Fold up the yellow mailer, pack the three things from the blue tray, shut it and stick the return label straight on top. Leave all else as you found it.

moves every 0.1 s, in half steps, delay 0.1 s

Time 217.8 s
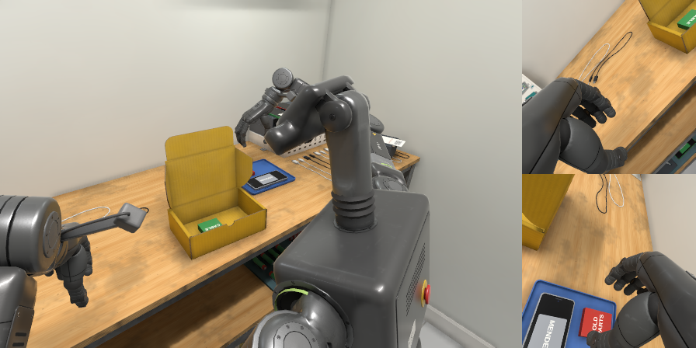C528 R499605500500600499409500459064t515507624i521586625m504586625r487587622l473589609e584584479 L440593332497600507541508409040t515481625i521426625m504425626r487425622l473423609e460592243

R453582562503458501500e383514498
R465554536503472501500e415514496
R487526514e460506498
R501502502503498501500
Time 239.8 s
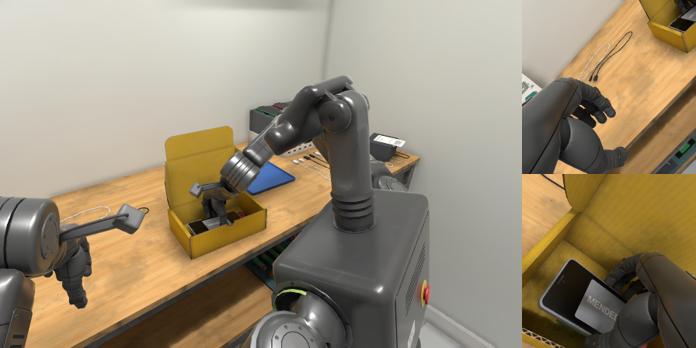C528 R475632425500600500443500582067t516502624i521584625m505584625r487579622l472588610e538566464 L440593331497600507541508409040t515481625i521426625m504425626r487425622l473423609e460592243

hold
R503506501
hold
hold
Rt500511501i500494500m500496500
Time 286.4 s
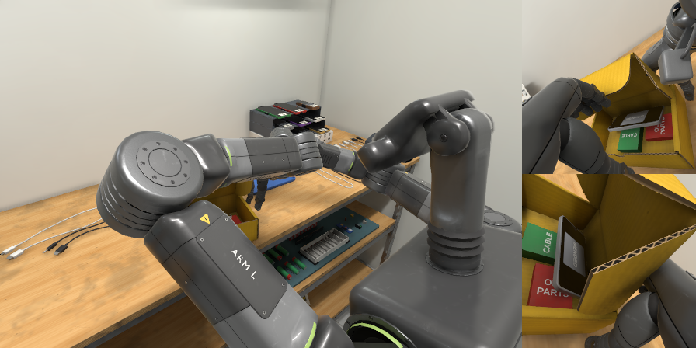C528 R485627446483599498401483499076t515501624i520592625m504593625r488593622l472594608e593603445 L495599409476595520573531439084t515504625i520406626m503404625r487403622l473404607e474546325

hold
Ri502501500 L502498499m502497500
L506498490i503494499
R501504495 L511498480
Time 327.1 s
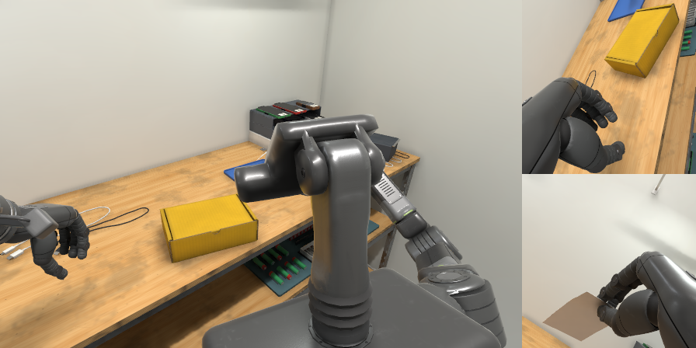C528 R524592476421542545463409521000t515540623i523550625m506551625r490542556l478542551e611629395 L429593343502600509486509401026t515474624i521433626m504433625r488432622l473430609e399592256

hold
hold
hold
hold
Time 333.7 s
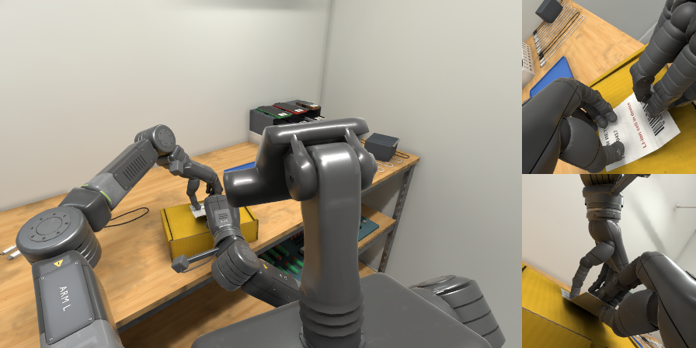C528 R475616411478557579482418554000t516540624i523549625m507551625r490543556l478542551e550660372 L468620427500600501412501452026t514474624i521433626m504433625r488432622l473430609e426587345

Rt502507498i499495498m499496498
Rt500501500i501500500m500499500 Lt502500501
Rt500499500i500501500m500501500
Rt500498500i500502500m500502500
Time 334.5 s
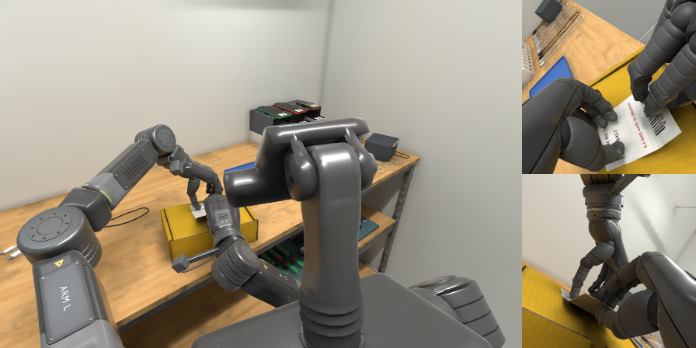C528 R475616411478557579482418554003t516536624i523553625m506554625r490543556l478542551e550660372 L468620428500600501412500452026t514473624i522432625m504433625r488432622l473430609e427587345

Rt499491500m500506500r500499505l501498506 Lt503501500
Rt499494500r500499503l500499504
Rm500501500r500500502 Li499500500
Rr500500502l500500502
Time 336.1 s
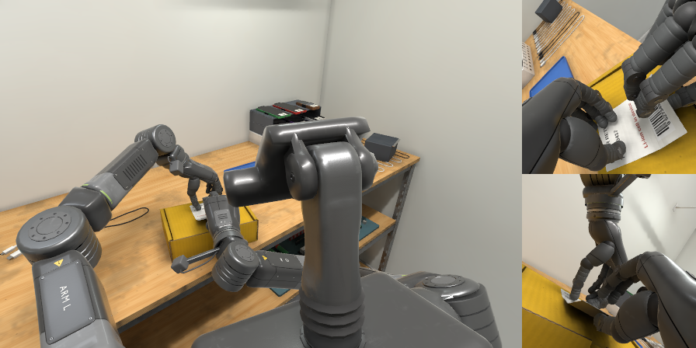C528 R475616411478557579482418554018t515529625i523562625m506562625r490540566l479539559e554645388 L468620428500600501412500452026t516473625i521433625m504433626r488432622l473430609e427586345

Re508412551
Re506412543
R502496496t500499500e502434527 Lt500501500
R505498493e500466512
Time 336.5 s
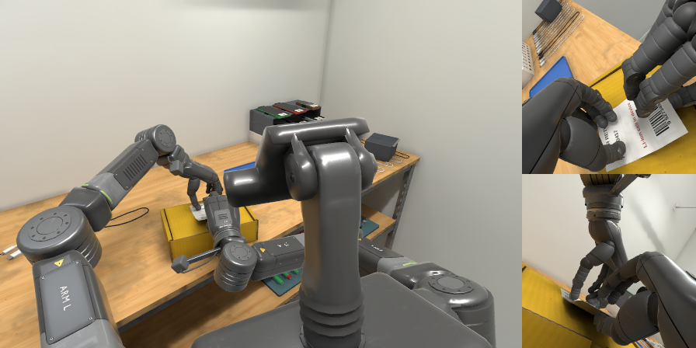C528 R475616411478557579482418554018t515529624i523562625m506562625r490540566l479539559e556629398 L468620427500600500412500452026t516474625i521432625m504433625r488432622l473430609e427587345

R507498489
R507498484 Lt499501500
R509494479
R510496473 L499506498
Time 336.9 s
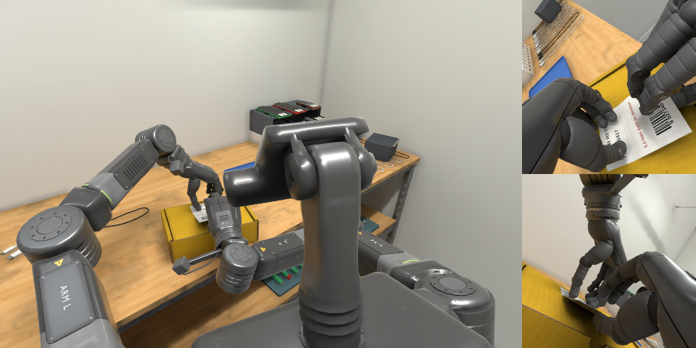C528 R476616410478557579482418554019t516529624i523562625m506562625r490540566l479539559e557624400 L469620427500600500412500452026t517474625i521432625m504433625r488432622l473430609e427586345

R512496468t498500500e492496498
R515496466e491514492 Lt498501500
R530480480491496496500e512518497 Lm500498501
R553462504478490490500t500501500 Lt498501500i501500500
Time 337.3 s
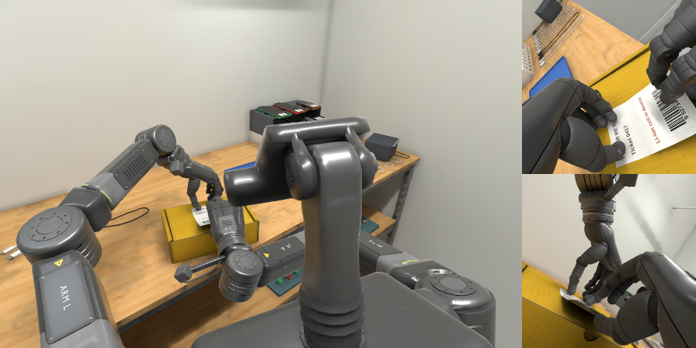C528 R478615404478557579482418554019t514528624i523562625m506562625r490540566l479539559e555624399 L469620427500600501412500452026t515474624i521433625m504433625r488432622l473430609e427586345

R572446525471484486500t501503500
R582448531468482484500
R584454534468480484500e592478519 L503494494
R584458534468480484500e593476513 L507480484i499500500
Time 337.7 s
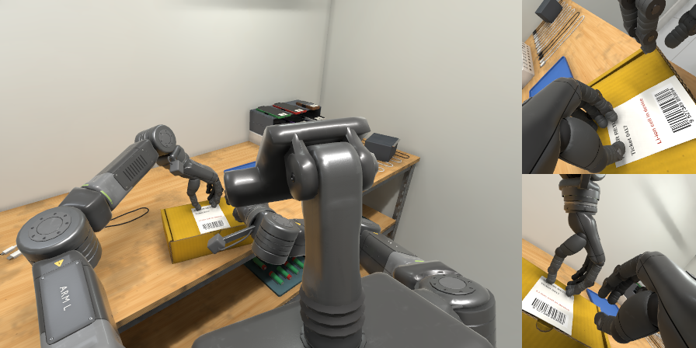C528 R492607408477573564469432566016t515531624i523562625m506562625r490540566l479539559e566625402 L469620427500600501412500452026t515474624i522433625m504433625r488432622l473430609e427587345

R584462534470482485500e592478507 L514476469
R584464534470482485500e596472502 L518482455t501500500m500501500
R584468534469482486500e606460499 L515504459t501499500
R584468537468480484500e609452493 L508524474m500501499
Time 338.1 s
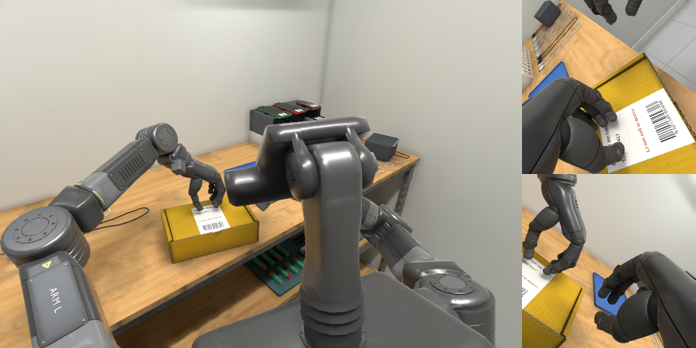C528 R508601414478586545454450573016t515531624i523562625m506562625r490540566l479539559e583620403 L471618422500600500412500452027t514474624i521433625m504432626r488432622l473430609e423585342

R584472537468480484500e605448486 L508516482
R585472539468482484500e588456481 L510488478
R563478526475486489500 L515474466
L518480455
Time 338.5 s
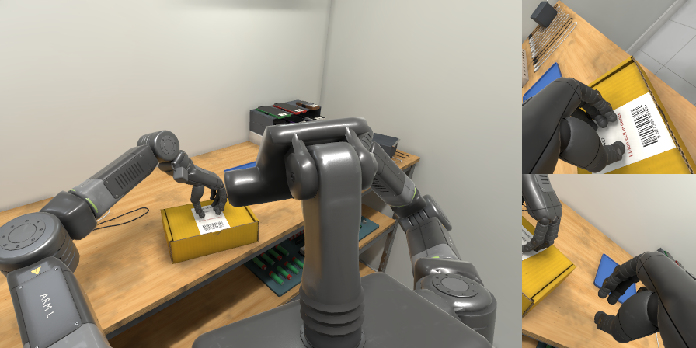C528 R524596421483596523441471575016t515531624i523562625m506562625r490540566l479539559e603610401 L473619418500600500412500452026t515474624i521433625m504432625r488432622l473430609e420586340

L514508460
R496500498 L507526475
L503526489
hold
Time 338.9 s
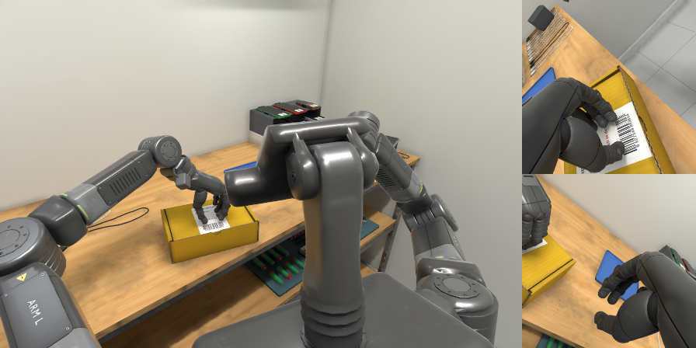C528 R526595422484597520439474575016t515531624i523562625m506562625r490540566l479539559e606609400 L475621412500600500412500452026t515474624i521433625m504432625r488432622l473430609e416586336

L501502497
Lt501500500
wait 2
Lt502500500i501500500
R496498498
Lm500500501
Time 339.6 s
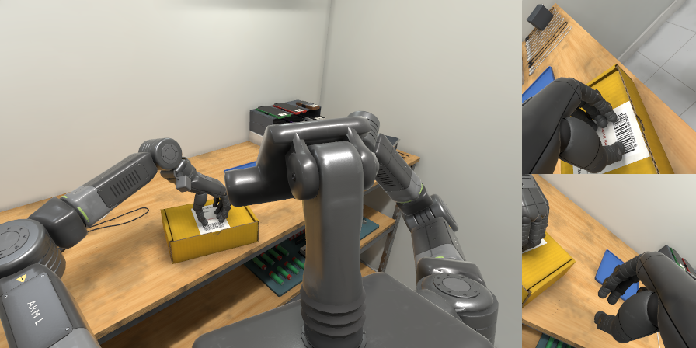C528 R526596422484597520439474575016t515531624i523562625m506562625r490540566l479539559e606609400 L476621412500600500412500452026t514474624i521433625m504432625r488432622l473430609e416587336

R496498498 L501502497
hold
hold
L491466492500486500500
L480430486502474499500e485460474
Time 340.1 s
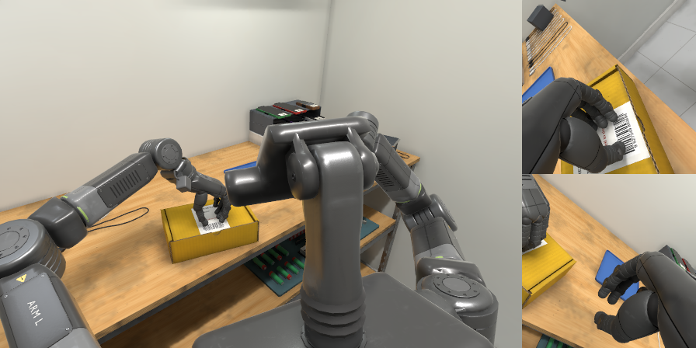C528 R526596422484597520439474575016t515531624i523562625m506562625r490540566l479539559e605609401 L476621412500600501412500452026t516474624i522433625m504433625r488432622l473430609e416587336

L463406473503466498500t500499500e473446453
L448414463504464495500t499500500e466452441
L434430453504464495500t499500500
L424446449502464496500
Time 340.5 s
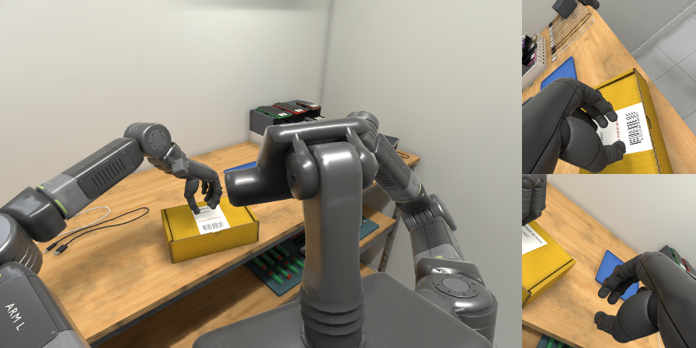C528 R526596422484597520439474575016t515531624i523562625m506562625r490540566l479539559e605609401 L470607408501600502423502436026t516474624i522433625m504432626r488432622l473430609e411578328

L418460446503466498500
L414466443503466498500
L413472442503466498500
L414480439502466496500e465502412
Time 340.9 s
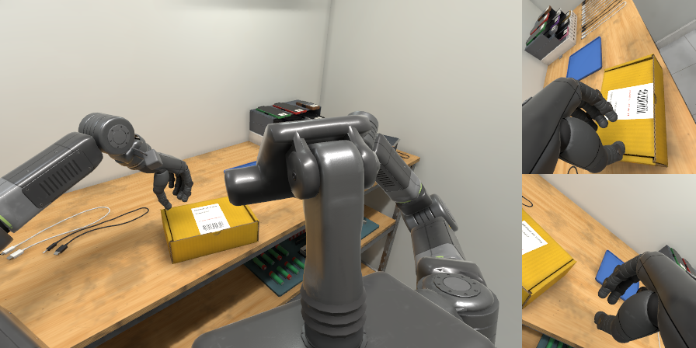C528 R526596422484597520439474575016t515531624i523562625m506562625r490540566l479539559e606609400 L457599399502600505438505422026t515474624i522433625m504432626r488432622l473430609e403576312

L412484440502464496500e472506412
R501498497 L419488443503468498500e477508416
L447494464502478499500
L477496483
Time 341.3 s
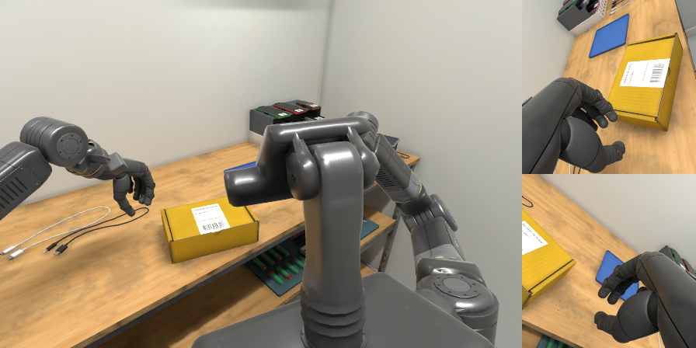C528 R526596422484597520439474575016t515531624i523562625m506562625r490540566l479539559e605609401 L438596387503600508460509409026t515474624i522433625m504432626r488432622l473430609e397577295

hold
hold
hold
hold
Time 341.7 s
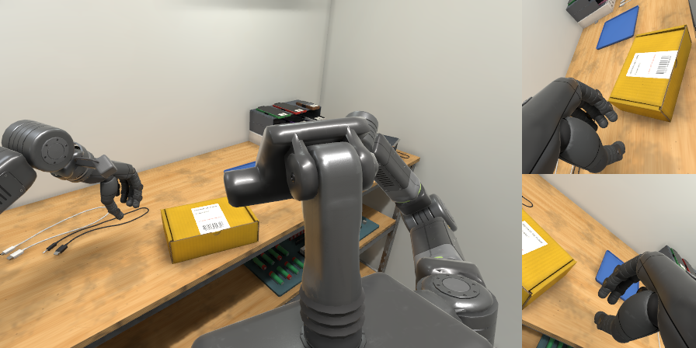C528 R526596422484597520439474575016t515531624i523562625m506562625r490540566l479539559e605609401 L435596385503600509464509407026t515474624i522433625m504432626r488432622l473430609e396578292

L535502528498516501500
L568508558498532504500
L592516579496542505500
L592520579496542505500e543490611
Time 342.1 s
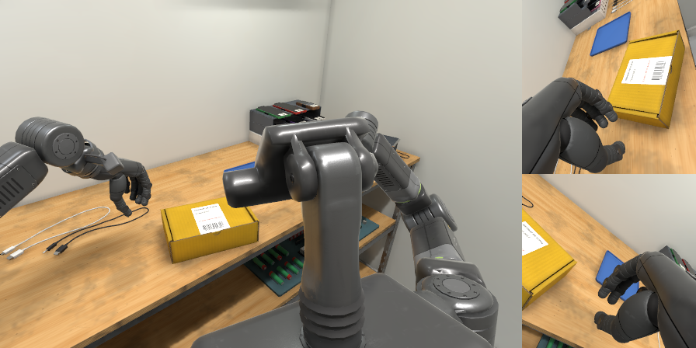C528 R525595421484597520439474575016t515531624i523562625m506562625r490540566l479539559e605609401 L441596390503600507456508411026t515474624i522433625m504432626r488432622l473430609e398577300

L591524574495542503500
L588530572497542502500
L584542569498542504500
L577554566498542504500
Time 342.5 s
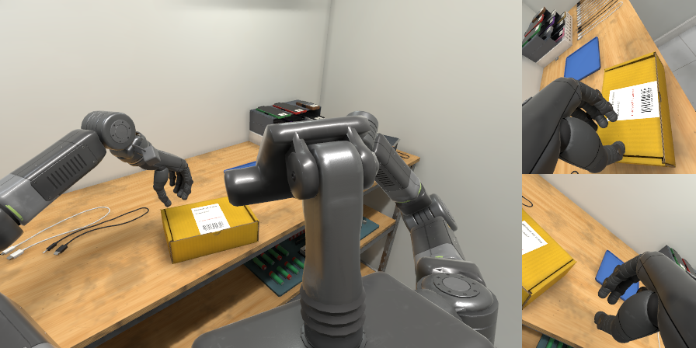C528 R526596422484597520439474575016t515531624i523562625m506562625r490540566l479539559e605609400 L456600403502600503435504424026t515474624i522433625m504432626r488432622l473430609e407576321

L568572558498542504500e562538587
L554582545497540502500e555544572
L531568526498526501500e534536543
L513544511500512500500e515524519
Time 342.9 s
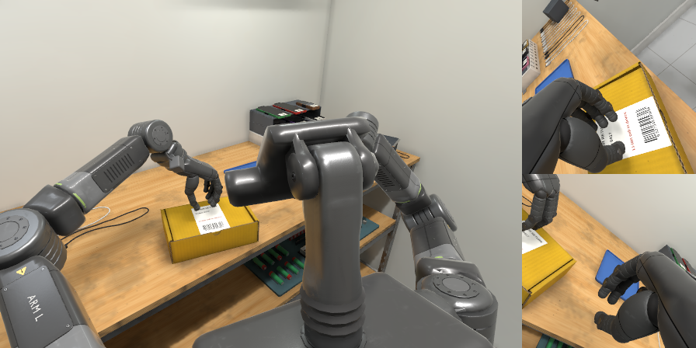C528 R526596422484597520439474575016t515531624i523562625m506562625r490540566l479539559e605609401 L471614417500600500415500448026t515474624i522433625m504432626r488432622l473430609e418583338

L500524500
L496516498
L495510503
L493508508
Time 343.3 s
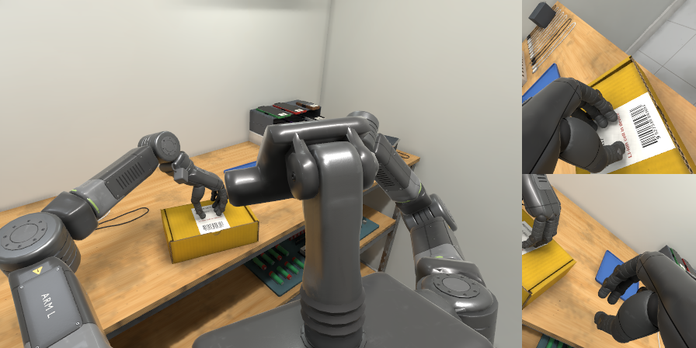C528 R526595422484597520439474575016t515531624i523562625m506562625r490540566l479539559e605609401 L473621418500600500412500453026t515474624i522433625m504432625r488432622l473430609e420586340

L491506512
L490506515m500499500
L492506509i499500500
Lt498500500m499498501
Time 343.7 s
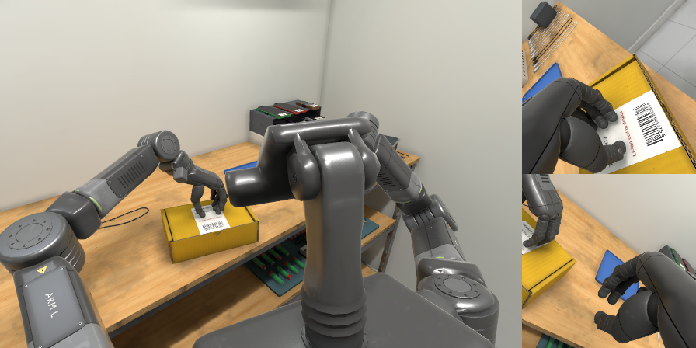C528 R526596422484597520439474575016t515531624i523562625m506562625r490540566l479539559e605609401 L472621420500600500412500453025t516474624i522433625m504434625r488432622l473430609e422587341

L496506500t497500500
Lm499498501
Lt497500500
L494506506m500497501
L490504515t497500500
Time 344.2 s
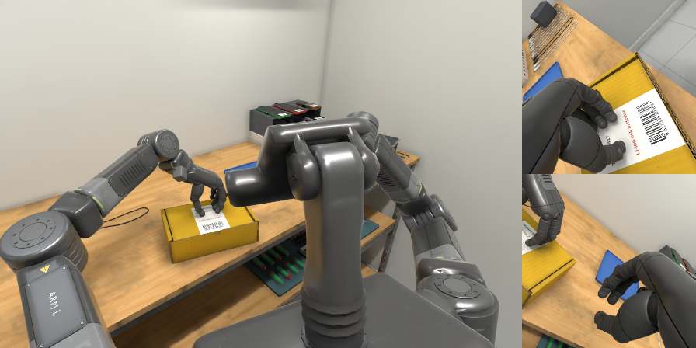C528 R526596422484597520439474575016t515531624i523562625m506562625r490540566l479539559e605609401 L472621421500600500412500453025t516473624i521433625m504434625r488432622l473430609e422587342

L486504524
L484502528t497501501
L487502521
hold
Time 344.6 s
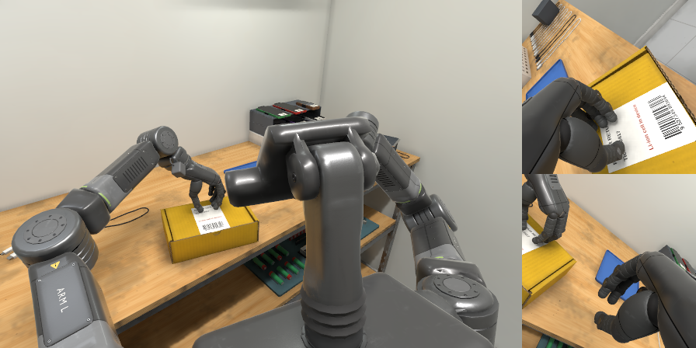C528 R526596422484597520439474575016t515531624i523562625m506562625r490540566l479539559e605609401 L470620426500600500412500453025t515473625i521433625m504432625r488432622l473430609e425587344

L495504503m500498501
hold
Lm500499501
Rt500497500i500503500m500503500 L496502498t498501499
Rt500491500i500509500m500509500 L497486495
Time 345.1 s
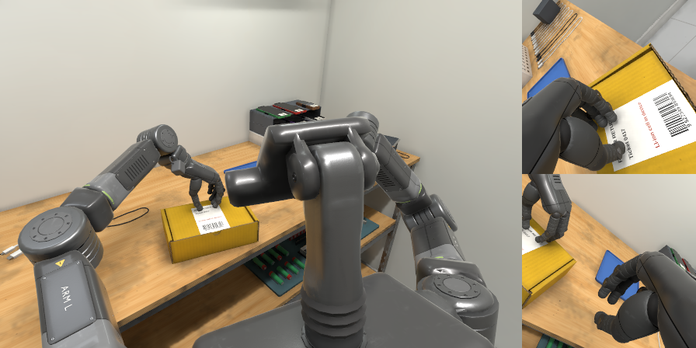C528 R526596422484597520439474575016t515531624i523562625m506562625r490540566l479539559e605609401 L470620427500600500412500453026t515473625i521433625m504432625r488432622l473430609e427587345

Rt500486500i500514500m500514500 L496466489500498500500t498503499i500498500m500497501r500499500l500498500
Rt500483500i500516500m500516500 L486432476502488499500t501508500i500492500m500492500r500493500l500492500e480462477
Rt500482500i500517500m500517500 L472410459503474498500t502512500i500487500m500489499r500488500l500489500e457452453
Rt500486500i500513500m500513500 L453410439505466497500t502516500i500484500m500486499r500484500l500484500e436452429
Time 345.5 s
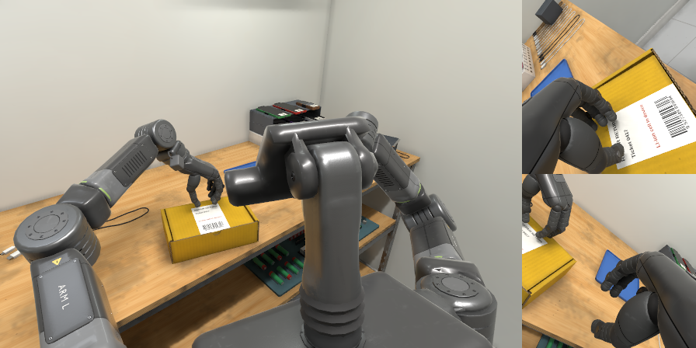C528 R526596422484597520439474575043t515518624i523576625m506576625r490540566l479539559e605609401 L469615426500600500413500451033t513477624i521430625m504428626r488430622l473427609e425584344

L440428424502466496500t501515500i500485500m500486499r500485500l500486499
L431446417502466496500m500491500
L428458412502466496500l500497499
L425466410502464496500i500499500
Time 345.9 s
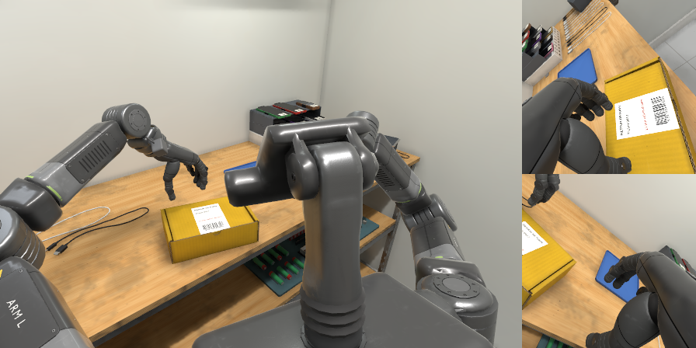C528 R526595422484597520439474575069t515504625i524589625m507589625r490540566l479539559e605609401 L459600413501600503426503433068t515494624i521412625m504412625r488411622l473410609e412577328

L425472410503464498500e443494390
L424478408503464498500
L424480408502466496500
L425486410502466496500
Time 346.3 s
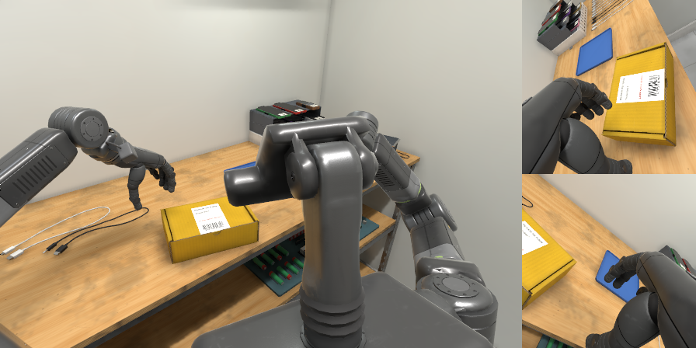C528 R526595422484597520439474575070t515504624i524589625m507589625r490540566l479539559e606609400 L444595396502600506445506417070t515496624i521410625m504411625r488410622l473409609e400576307

L428488415502468496500
L452492440502478499500
hold
hold
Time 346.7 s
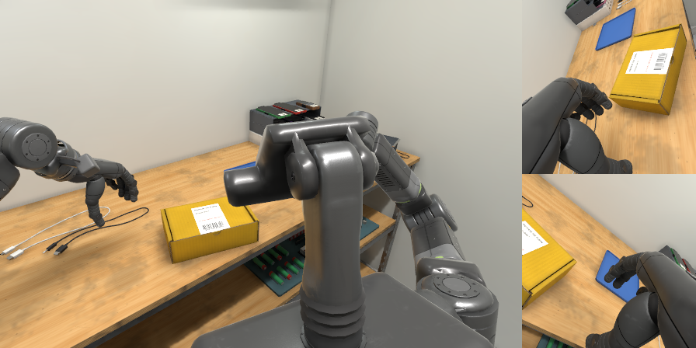C528 R525596422484597520439474575070t515504624i524589625m507589625r490540566l479539559e606609400 L431593380503600509463510408070t515496624i521411625m504411625r488410622l473409609e395580288

hold
hold
hold
hold
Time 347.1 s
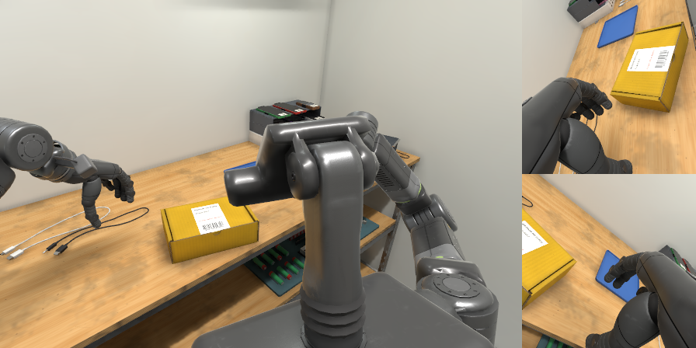C528 R526596422484597520439474575070t515504624i524589625m507589625r490540566l479539559e605609400 L431593380503600509463509407070t515496624i521411625m504411625r488410622l473409609e395579288

R502498496
R503498498
hold
hold
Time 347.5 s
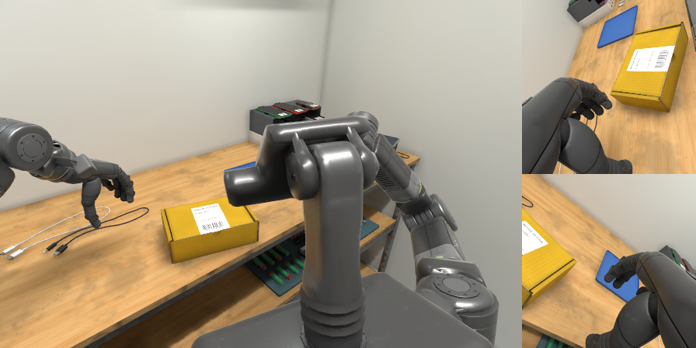C528 R526596422484597520439474575070t515504624i524589625m507589625r490540566l479539559e606609400 L431593380503600509463509408070t515496624i521411625m504411625r488410622l473409609e395579288

hold
hold
hold
hold
